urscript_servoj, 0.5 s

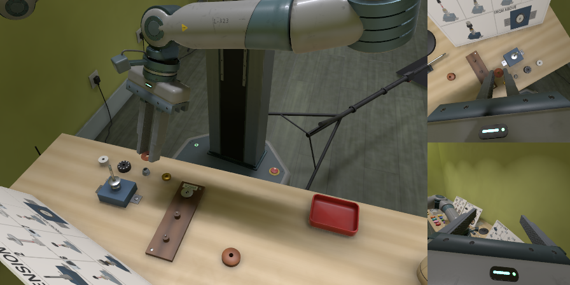R joints 49 35 4 144 -107 81 24, 520 -171 1389, 69 72 -7, 72 -69 0, 128. L joints 84 33 -102 118 59 -74 -103, 585 96 943, 33 -9 -94, -25 -97 1, 26. Torso joints 785. Camera 989 467 1463, -64 -34 -69, -45 89 -2
servoj([0.8622, 0.6165, 0.0761, 2.5163, -1.8731, 1.4183, 0.4201]) # right
rq_move(0) # right
servoj([1.4694, 0.5799, -1.7726, 2.0619, 1.0239, -1.2853, -1.8014]) # left
rq_move(202) # left
set_torso([0.785])

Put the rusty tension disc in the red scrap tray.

servoj([0.8628, 0.6163, 0.0747, 2.5159, -1.8747, 1.4189, 0.4205]) # right
servoj([1.4726, 0.8871, -1.8034, 2.2383, 0.9846, -1.3080, -1.6857]) # left
rq_move(222) # left
